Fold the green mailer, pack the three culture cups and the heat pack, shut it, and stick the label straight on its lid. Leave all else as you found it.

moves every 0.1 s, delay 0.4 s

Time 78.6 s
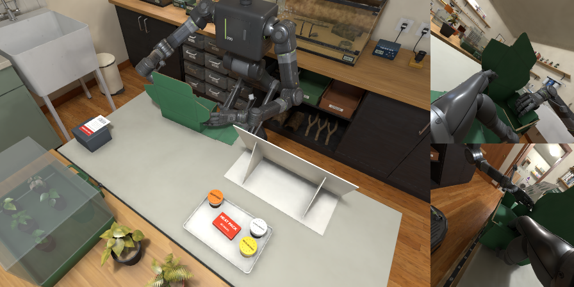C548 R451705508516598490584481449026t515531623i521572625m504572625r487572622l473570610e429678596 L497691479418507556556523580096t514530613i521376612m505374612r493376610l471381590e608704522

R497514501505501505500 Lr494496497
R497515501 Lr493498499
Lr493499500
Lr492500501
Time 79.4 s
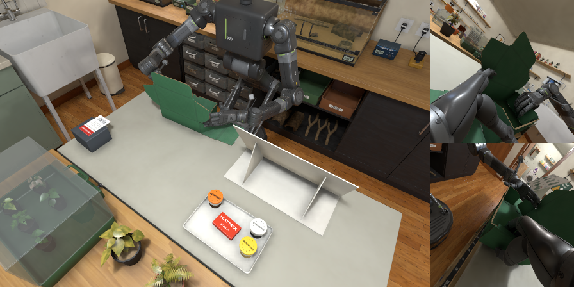C548 R451706508508599494585490448025t515531622i521571625m504572624r487571621l473569610e429677594 L497691480417507556556523580096t515536606i521371607m504369608r490367602l470376585e608704522

R496503502498501495500 L498504498
R496501502497500493500 Lr491503502
R496501502496500492500
R496501501495501491500 Lr490502502
R496501501494501490500t503526490 Lr490502502
R497501501494501489500t503525490l500497499
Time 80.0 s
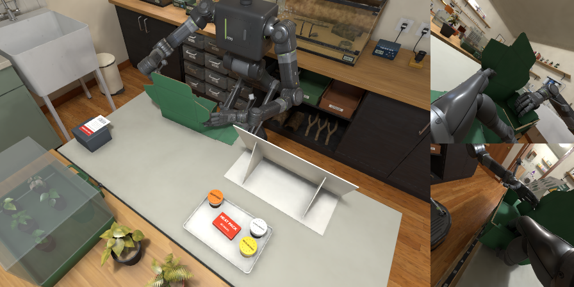C548 R451705508513599491584484449025t515532622i521571625m504572624r487572621l472569610e429678596 L497691479417507556556523580096t515536606i521371607m504369608r489368603l470376585e608704522

R497502501494501489500 Lr490503502
R497502501495501491500
R498503501
R499503500500501499500 Lr490503502
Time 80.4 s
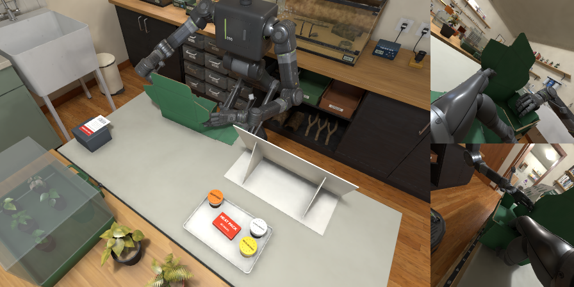C548 R451705508524596485582471451024t515533622i521572625m504573625r487572621l472571610e430681598 L497691479417507556556523580096t515536606i521371607m504369608r488368604l470376585e608704522

R500503500502501503500
R500504499503501505500t503523492m501489497r501494499l501495500
R500505500503501505500
R500506500504501505500
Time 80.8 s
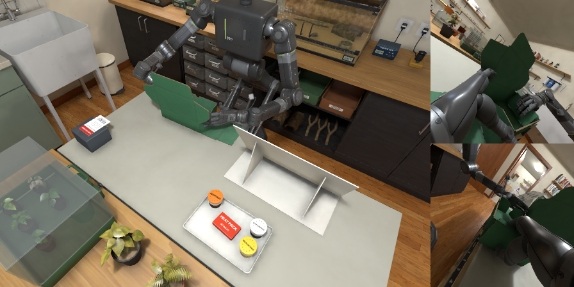C548 R450706508532593481579462452024t515533621i521572625m504573625r487573622l472572609e431682599 L497691479417507556556524580096t515536606i521371607m504369608r488369604l470376585e608704522

R500508500504501506500 L499505499503500498500r490503501
R500510500505501506500
R499512500505501507500 Lr490503501
R499514500506501507500
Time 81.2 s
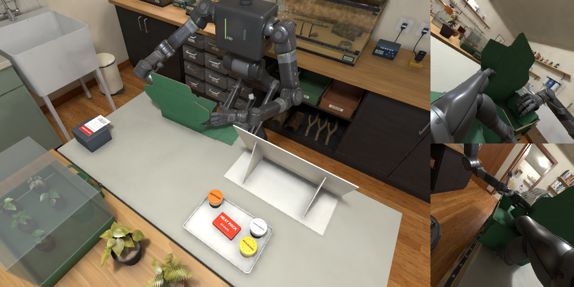C548 R451705508526595483581469451024t515533622i522572625m504572625r488572622l473571609e430681598 L497691479417507556556524580096t515536606i521371607m504369608r488369604l470376585e608704522

R499516500506501507500t503526489m500492498 Lr491503502
R499518500507501508500
R499519500506500507500i499484496l499500500
hold
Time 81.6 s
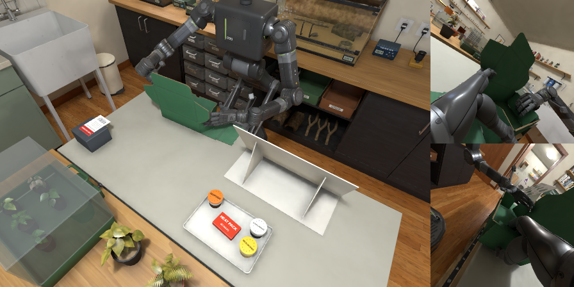C548 R451705508517598488584479449024t516532622i522571625m504571624r488571621l473569609e429679596 L497691479417508556556524580096t515536606i521371607m504369608r487369604l470376585e608704521

R498519501504501502500
Lr492504503
hold
R498518501
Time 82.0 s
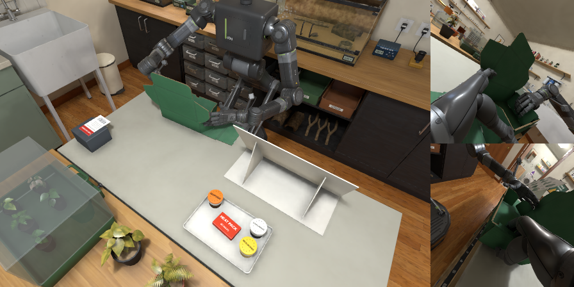C548 R451706508510599492585488449023t516532622i521570624m504571624r488570621l473569609e429677594 L497690479417508556556524579096t515536606i521371607m504369608r487369604l470376585e608704521

R498516501 L499500499
R498513501 L499495500
R498511501503500501500 L499494500r493503502
R498508501 L500496499503501499500t500498502i500502502m500502502r499503502l500501501
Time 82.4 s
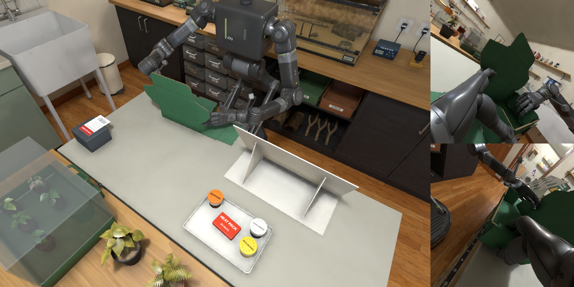C548 R451706508509599492585488448023t516532622i521570624m504571624r488571621l472569609e429677594 L497691479417508556556524580096t515536606i521371607m504369608r487369604l470376585e608704521

R498507501 L501498497501503500500t500497502i500502501m500501500r504501501
R498506501 L502499495500506500500t500493505i500505503m500503501r505504504l501503503
L502500494499507500500t500485509i500509505m500505502r504503503
L502500494498507500500t500484510i500509505m500505503r502504503l501501501
